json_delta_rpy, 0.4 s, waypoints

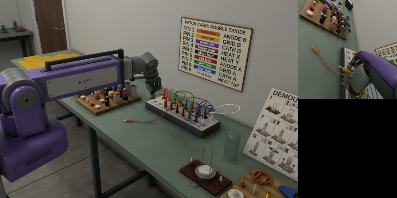R 627 -93 151, 8 -25 -96, 73 67 -12, 0, tips 18 37 104, 19 59 103, 7 32 70, -8 28 64, -17 31 57. Base. Camera -299 -803 708, 70 56 -43, 63 -78 1

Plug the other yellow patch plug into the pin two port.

{"arm": {"position": {"x": 30.0, "y": 63.4, "z": -3.1}, "rotation": {"roll": 15.7, "pitch": 5.1, "yaw": -23.7}, "thumb": {"thumb_x": 0.7, "thumb_y": 4.9, "thumb_z": -2.4}, "index": {"index_x": 0.9, "index_y": -4.4, "index_z": -2.2}, "middle": {"middle_x": 0.0, "middle_y": -0.3, "middle_z": 0.3}, "ring": {"ring_x": -0.2, "ring_y": 0.1, "ring_z": -0.7}, "little": {"little_x": 0.5, "little_y": 0.1, "little_z": 0.8}}}
